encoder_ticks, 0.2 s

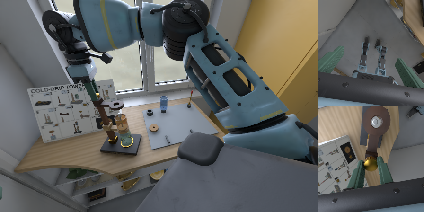R joints 152 18 -124 67 -50 88 159, 586 -165 310, 0 -1 -100, -85 53 0, 26. L joints 130 27 -62 114 -62 115 -84, 350 105 351, 0 0 -100, 0 -100 0, 110. Torso joints 423. Base. Head -48 36. Camera 164 -65 517, 54 -60 -59, -74 -67 0
3781,2255,640,2808,1476,3052,3862,26,3525,2356,1341,3342,1347,3351,1095,110,423,0,0,2048,1500,2458

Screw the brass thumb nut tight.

3780,2254,640,2805,1476,3054,3860,36,3525,2356,1341,3342,1347,3351,1095,110,423,0,0,2048,1501,2458
